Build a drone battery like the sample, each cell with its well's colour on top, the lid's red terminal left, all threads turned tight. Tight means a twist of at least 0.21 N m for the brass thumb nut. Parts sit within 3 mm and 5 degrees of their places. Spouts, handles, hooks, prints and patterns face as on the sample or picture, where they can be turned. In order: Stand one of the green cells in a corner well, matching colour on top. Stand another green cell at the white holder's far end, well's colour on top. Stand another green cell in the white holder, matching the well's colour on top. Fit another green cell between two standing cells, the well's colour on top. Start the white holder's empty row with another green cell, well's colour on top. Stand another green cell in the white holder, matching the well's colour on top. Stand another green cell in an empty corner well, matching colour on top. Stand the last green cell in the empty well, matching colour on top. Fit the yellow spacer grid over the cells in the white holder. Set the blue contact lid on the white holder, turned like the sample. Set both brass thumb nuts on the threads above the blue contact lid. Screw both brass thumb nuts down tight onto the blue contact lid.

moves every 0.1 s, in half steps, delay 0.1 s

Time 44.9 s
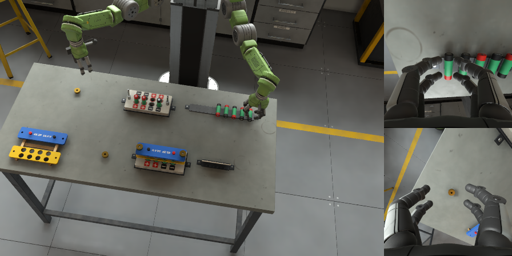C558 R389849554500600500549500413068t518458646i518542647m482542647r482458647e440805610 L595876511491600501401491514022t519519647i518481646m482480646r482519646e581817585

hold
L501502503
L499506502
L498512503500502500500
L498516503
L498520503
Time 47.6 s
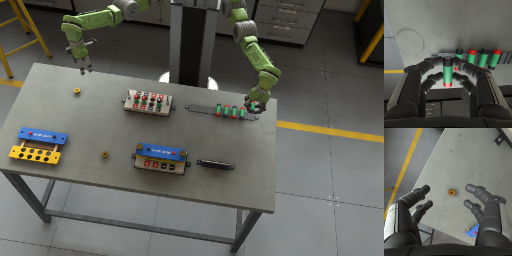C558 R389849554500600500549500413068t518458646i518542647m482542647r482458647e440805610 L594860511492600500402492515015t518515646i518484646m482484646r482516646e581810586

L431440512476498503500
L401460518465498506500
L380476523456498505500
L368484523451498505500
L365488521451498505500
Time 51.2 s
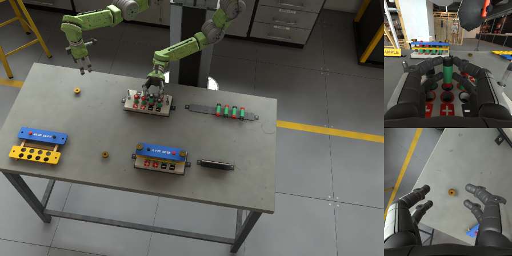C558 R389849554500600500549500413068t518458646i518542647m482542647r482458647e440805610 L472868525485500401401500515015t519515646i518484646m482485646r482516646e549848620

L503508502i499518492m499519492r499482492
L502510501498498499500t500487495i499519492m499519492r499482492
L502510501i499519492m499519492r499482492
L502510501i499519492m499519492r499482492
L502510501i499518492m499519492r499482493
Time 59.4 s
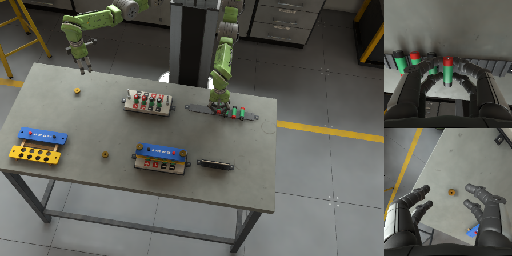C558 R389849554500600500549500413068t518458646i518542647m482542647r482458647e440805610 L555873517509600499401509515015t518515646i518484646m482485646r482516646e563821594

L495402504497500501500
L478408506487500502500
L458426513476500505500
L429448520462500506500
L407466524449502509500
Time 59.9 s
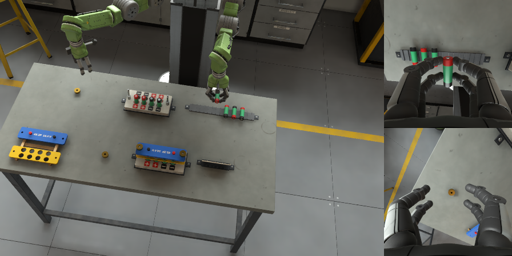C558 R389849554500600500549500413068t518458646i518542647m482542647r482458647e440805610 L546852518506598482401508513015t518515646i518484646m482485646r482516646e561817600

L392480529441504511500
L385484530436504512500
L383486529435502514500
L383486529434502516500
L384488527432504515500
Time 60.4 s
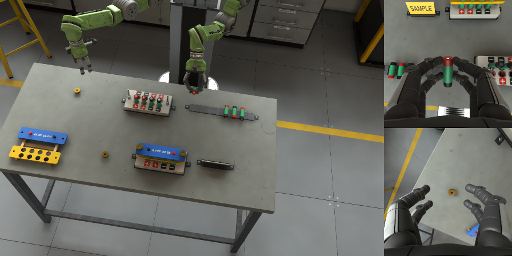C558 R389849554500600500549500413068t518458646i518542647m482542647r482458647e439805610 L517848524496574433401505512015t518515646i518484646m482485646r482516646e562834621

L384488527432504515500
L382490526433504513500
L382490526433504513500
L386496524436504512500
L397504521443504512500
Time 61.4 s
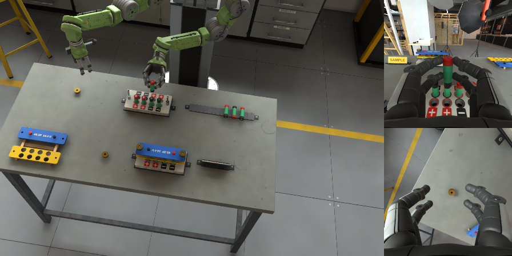C558 R389849554500600500549500413068t518458646i518542647m482542647r482458647e440805610 L473856532485499401401500515015t518515646i518484646m482485646r482516646e554847624

L503570502
L503550502
L502530501
L502514501
hold
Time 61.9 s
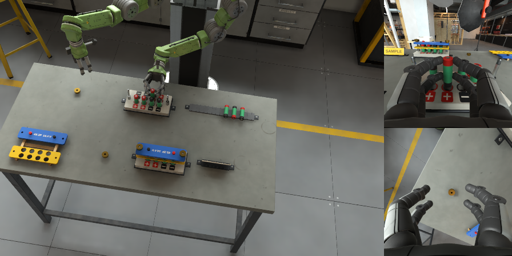C558 R389849554500600500549500413068t518458646i518542647m482542647r482458647e440805610 L473868532485500401401500515015t518515646i518484646m482485646r482516646e552848623

hold
hold
L503500502
L503504502
L502508501498500499500
L502508501
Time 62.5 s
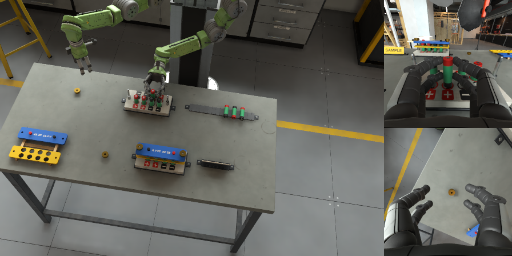C558 R389849554500600500549500413068t518458646i518542647m482542647r482458647e440805610 L473869532485499401401500515015t518515646i518484646m482485646r482516646e552849623

L502510501
L503512502
L503510504
L503510504
L502510501
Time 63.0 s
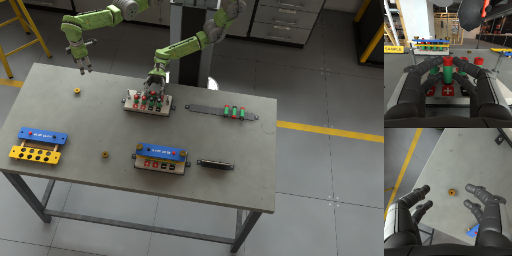C558 R389849554500600500549500413068t518458646i518542647m482542647r482458647e440805610 L474872532485499401401500515015t518515646i518484646m482485646r482516646e551849623

L502510501
L502506501
hold
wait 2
Lt500494498i500510497m500509497r500490497
Lt500501500i500501500m500501500r500499500
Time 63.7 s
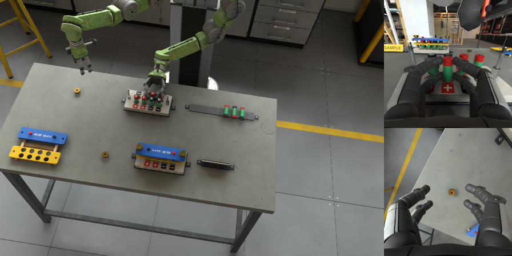C558 R389849554500600500549500413068t518458646i518542647m482542647r482458647e440805610 L473873532485499401401500515016t518516646i518484646m482484646r482516646e550849623

Li500499500m500499500r500501500
Lt500501500i500498500m500499500r500501500
Lt500501500m500499500r500501500
hold
L503498504m500500499
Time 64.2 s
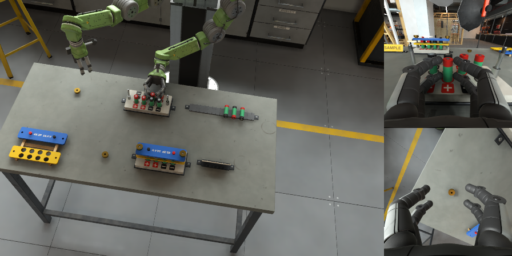C558 R389849554500600500549500413068t518458646i518542647m482542647r482458647e440805610 L473873532485499401401500515020t518518647i518481646m482482647r482518647e550849623

L502494508i500501500
L504484514
L506468517
L505446519t500501500i500499500m500499501r500501500
L504422518m500498501
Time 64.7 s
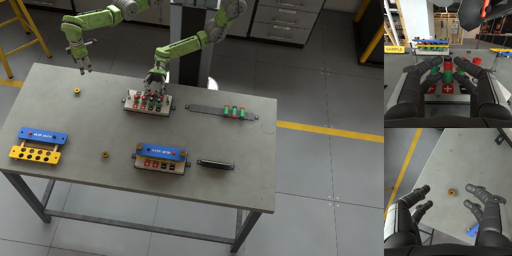C558 R389849554500600500549500413068t518458646i518542647m482542647r482458647e440805610 L474867535485499401401500515020t518518647i518482646m482482646r482518647e553849624

L507406516503498499500t500501500
L515402510505498498500t500501500r500501500
L536416502515498497500i500499500
L562440491528498495500
L590468482541498493500
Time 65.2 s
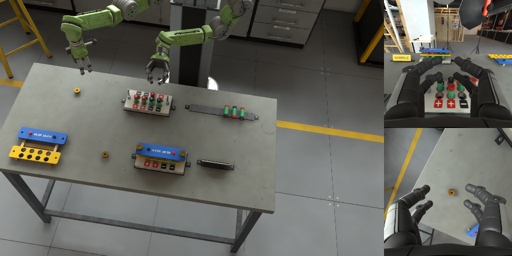C558 R389849554500600500549500413068t518458646i518542647m482542647r482458647e439805610 L481847536486511402401501514023t518520647i518481646m482481646r482520647e561846627

L613490474551496490500
L627504470560496487500
L630510467564496488500
L629514466566496489500
L630514464567496487500
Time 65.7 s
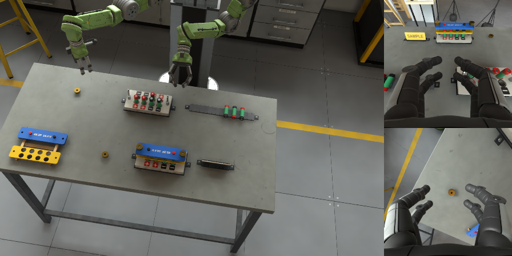C558 R389849554500600500549500413068t518458646i518542647m482542647r482458647e439805610 L512849529492559420401504513023t518520647i518480646m482481646r482520647e568839629

L630514464567498487500
L630514464565498486500
L632516464565496486500
L633516462565496486500
L625520464562496487500
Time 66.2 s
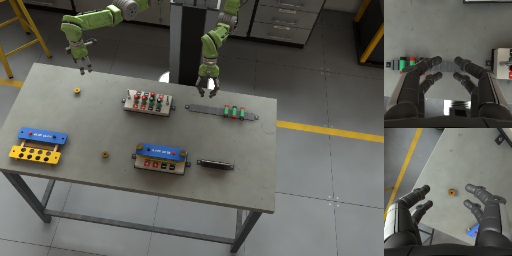C558 R389849554500600500549500413068t518458646i518542647m482542647r482458647e439805610 L545854520502594465401507514023t518520647i518480646m482481646r482520647e563826610

L612528468557496488500
L588542478544498490500
L558556486529498493500
L531566494514498496500
L512570500504500497500
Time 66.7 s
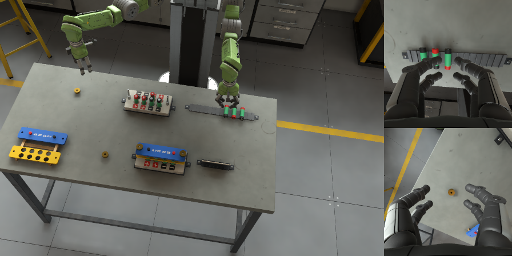C558 R389849554500600500549500413068t518458646i518542647m482542647r482458647e440805610 L565868515508600500401508514023t518520647i518480646m482481646r482520647e566817592

L503558504
L498542503
L499522502500500500500
hold
hold
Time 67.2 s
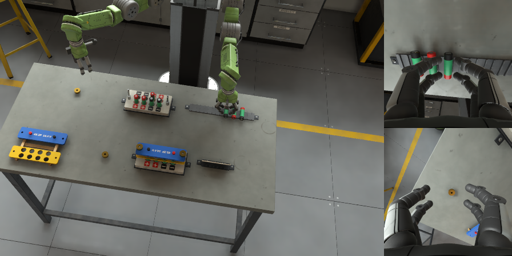C558 R389849554500600500549500413068t518458646i518542647m482542647r482458647e440805610 L564875515509600500402509515023t518520647i518480646m482481646r482520647e566822592

hold
hold
L502502501
L502508501497500501500
L503514502
L503518504
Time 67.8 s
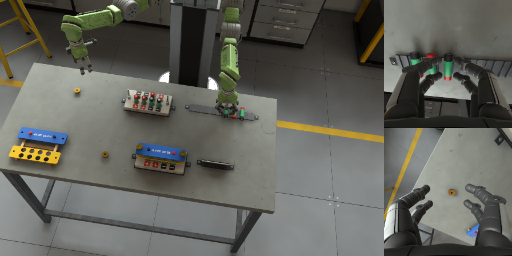C558 R389849554500600500549500413068t518458646i518542647m482542647r482458647e440805610 L564877515509600499401509515023t518520647i518480646m482481646r482520647e566823593

L503522504
L503522502
L503514502
L502508501
hold
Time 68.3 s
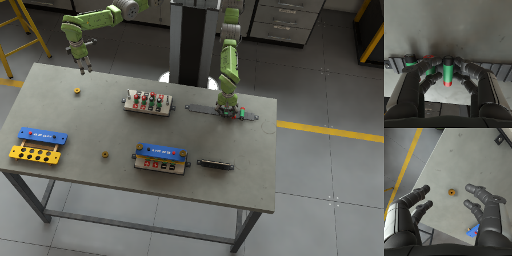C558 R389849554500600500549500413068t518458646i518542647m482542647r482458647e440805610 L565882515509600499401509515023t518520647i518481646m482481646r482520647e566825593

hold
Li500500501
hold
Lt500497500i500502500m500502500r500497500
Lt500495500i500505500m500505500r500495500
Lt500495500i500505500r500495500
Lt500499500i500501500m500505500r500500499
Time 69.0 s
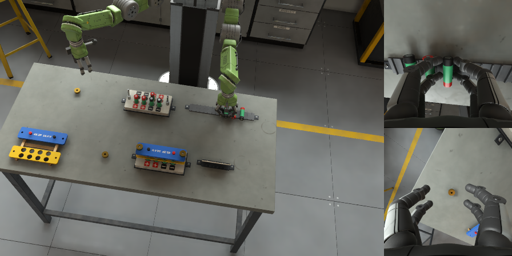C558 R389849554500600500549500413068t518458646i518542647m482542647r482458647e439805610 L565882515509600499401509515018t518517647i518483647m482483647r482518647e566825593

Lt500495498i500507497m500506498r500492497
Lt500490496i500515494m500513494r500485494
Lt500486494i500521491m500519491r500478491
L503488502i500519492m500518492
L503474502r500480492
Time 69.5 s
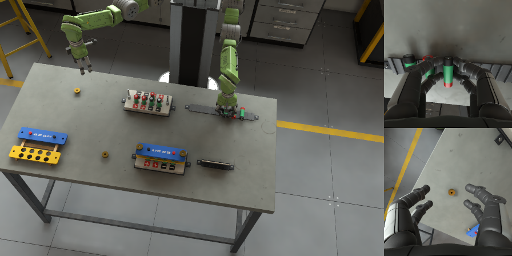C558 R389849554500600500549500413068t518458646i518542647m482542647r482458647e439805610 L565881515509600499401509515015t518516646i518484646m482485646r482516646e566825593

L501452503
L501432503
L499412502
L496404503497498501500
L478410506490498501500
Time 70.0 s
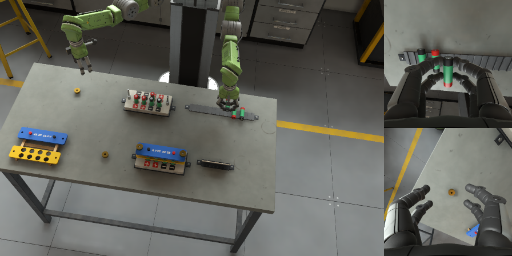C558 R389849554500600500549500413068t518458646i518542647m482542647r482458647e440805610 L564863515508600497401509514015t518516646i518484646m482485646r482516646e566817593

L456426512481498501500
L428448519468498500500
L401464525457498503500
L382478531449498506500
L372484532443496507500
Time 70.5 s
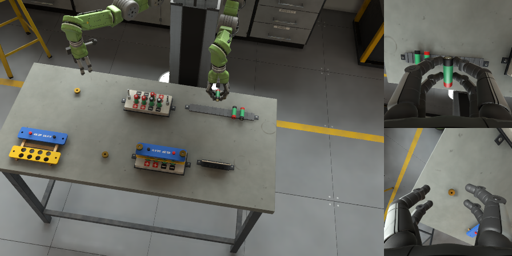C558 R389849554500600500549500413068t518458646i518542647m482542647r482458647e439805610 L541850520506592462401510509015t518516646i518484646m482485646r482516646e562823607

L369488530442496506500
L370488528442496506500
L370490528442498506500
L373490528442498506500
L371490527439496507500
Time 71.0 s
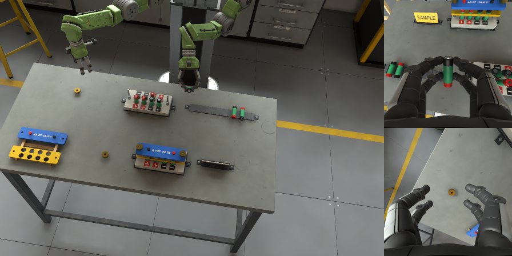C558 R389849554500600500549500413068t518458646i518542647m482542647r482458647e439805610 L510847525505566425400509501015t518516646i518484646m482485646r482516646e559836621

L370490528439496507500
L368492527440498505500
L371492527442498506500
L379498524446498507500
L392506522451498505500
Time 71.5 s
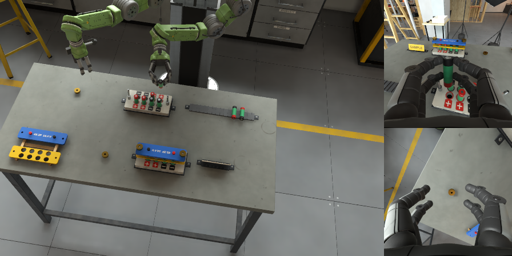C558 R389849554500600500549500413068t518458646i518542647m482542647r482458647e440805610 L474844532506516402400502494015t518516646i518484646m482485646r482516646e545840621

L417524518461500504500
L446544511473500503500
L476568505
L495578502496500503500
L504578500
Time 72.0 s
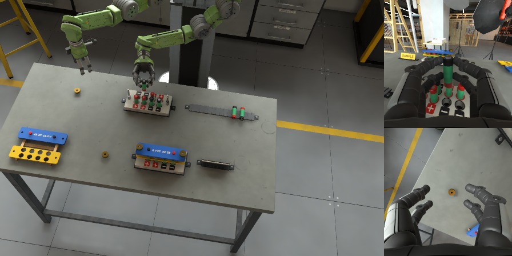C558 R389849554500600500549500413068t518458646i518542647m482542647r482458647e440805610 L463858534507500400400499493015t518516646i518484646m482485646r482516646e532840619

L504568500
L503550502
L503530502
L503512502
hold
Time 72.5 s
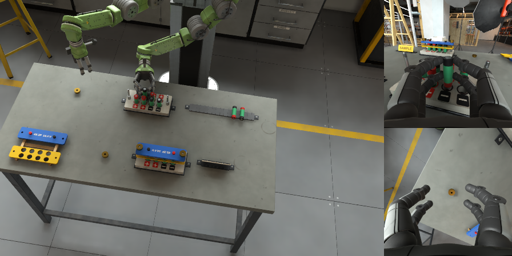C558 R389849554500600500549500413068t518458646i518542647m482542647r482458647e440805610 L464868534506500400400499494015t518516646i518484646m482485646r482516646e529840618

hold
hold
L502500501
L502504501499500497500
L502508501
L502508501499500497500
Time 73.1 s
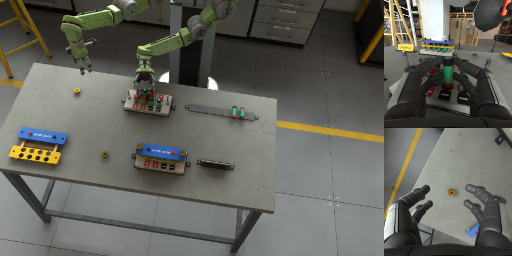C558 R389849554500600500549500413068t518458646i518542647m482542647r482458647e440805610 L464869533506500400400501494015t518516646i518484646m482485646r482516646e528839618

L502508501
L503510502
L503510502
L502510501
L502510501
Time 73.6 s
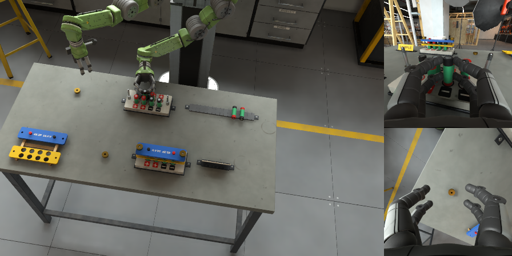C558 R389849554500600500549500413068t518458646i518542647m482542647r482458647e440805610 L464871533506499400400501494015t518516646i518484646m482485646r482516646e526839617

L502510501
L502506501
hold
L503500502
hold
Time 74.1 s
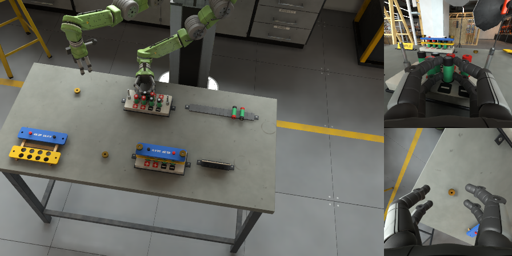C558 R389849554500600500549500413068t518458646i518542647m482542647r482458647e440805610 L464874533506500400400501494016t518516646i518484646m482485646r482516646e525839617

hold
Lt500492497i500512496m500511496r500488496
Lt500499499i500502499m500502499r500498499
Lt500501500i500499500m500499500r500501500
Lt500501500i500499500m500499500r500501500
Lt500502500i500498500m500499500r500502500
Lm500499500
hold
L502496505
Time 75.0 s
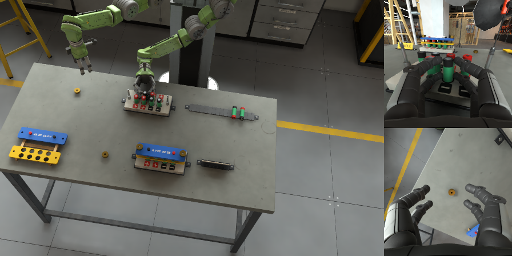C558 R389849554500600500549500413068t518458646i518542647m482542647r482458647e440805610 L464874533506500400400501494022t518519646i518481647m482482646r482519646e526839617

L500488512
L502472517
L503452520m500499500
L503432520
L503416515500500500500t500501500i500499500m500499500
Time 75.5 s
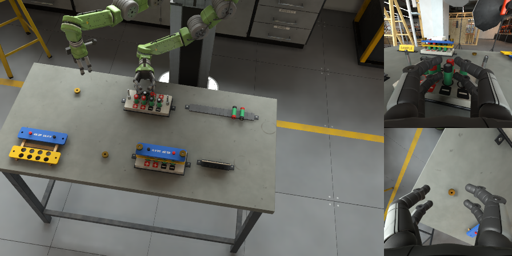C558 R389849554500600500549500413068t518458646i518542647m482542647r482458647e440805610 L464865537506500400400501494022t518519646i518481647m482481646r482519646e530840620

L508406511502500501500m500499500
L519408506507500499500
L544428499514500499500
L572454490524500497500
L599478482536502497500
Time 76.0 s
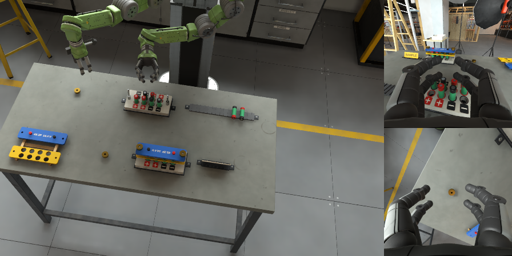C558 R389849554500600500549500413068t518458646i518542647m482542647r482458647e440805610 L471846537506511401400503495024t518520646i518480647m482481646r482519646e542841622

L618494474546502496500
L627504472550502496500
L628508471550502496500
L628510471552502497500
L628510471553502495500
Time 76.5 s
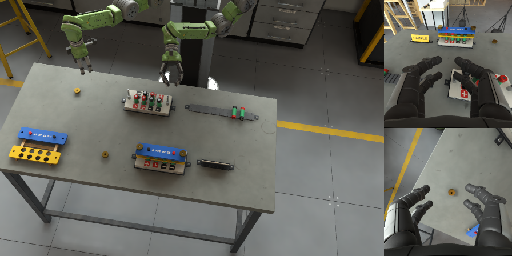C558 R389849554500600500549500413068t518458646i518542647m482542647r482458647e439805610 L503848530504552414400507500024t518520646i518480647m482481646r482519646e561839625

L628510471553502495500
L628510471551502494500
L628510471551502494500
L629512469551502494500
L630512467553502495500
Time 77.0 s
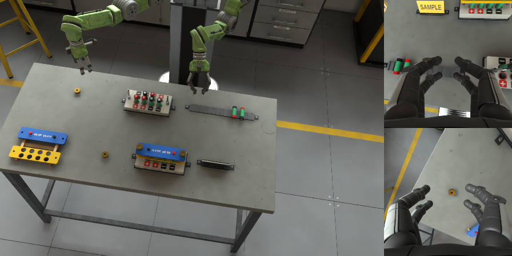C558 R389849554500600500549500413068t518458646i518542647m482542647r482458647e439805610 L535852523504584446401510507024t518520646i518480647m482481646r482519646e564832619

L630512467553502495500
L632512468551502494500
L625516469549502495500
L609524473544502495500
L586538481535502494500
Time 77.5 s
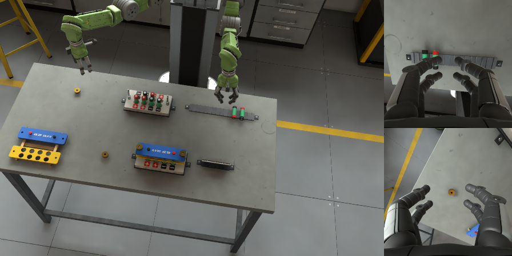C558 R389849554500600500549500413068t518458646i518542647m482542647r482458647e439805610 L566857515507599487401508513024t518520646i518480647m482481646r482519646e567818597

L556556490523502497500
L532566495513502498500
L513568501
L503560504
L498542503
